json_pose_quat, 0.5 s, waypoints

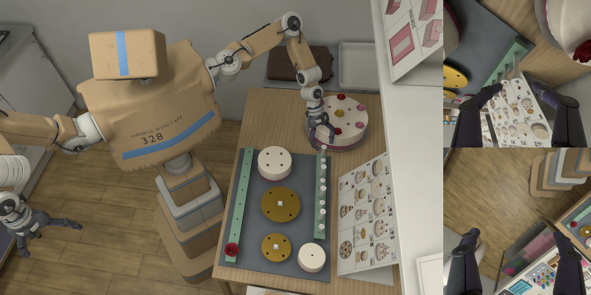R 306 -432 486, 0 0 -100, 0 100 0, 126, tips 0 -74 146, 0 74 147. L 278 568 139, 52 -2 -85, 3 100 0, 51, tips 0 34 146, 0 -33 146. Base. Camera 863 -104 1322, -55 20 -81, 48 87 -11
{"right": {"position": [0.306, -0.432, 0.486], "rotation": [0.001, 0.000, -1.000, 0.000], "gripper": 0.126, "thumb": [0.000, -0.074, 0.146], "index": [0.000, 0.074, 0.147]}, "left": {"position": [0.278, 0.568, 0.139], "rotation": [0.272, 0.017, 0.962, -0.005], "gripper": 0.051, "thumb": [0.000, 0.034, 0.146], "index": [0.000, -0.033, 0.146]}, "base": [0.000, 0.000, 0.000]}

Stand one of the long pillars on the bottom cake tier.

{"right": {"position": [0.307, -0.432, 0.486]}, "left": {"position": [0.278, 0.568, 0.110], "gripper": 0.034, "thumb": [0.000, 0.024, 0.146], "index": [0.000, -0.026, 0.146]}}
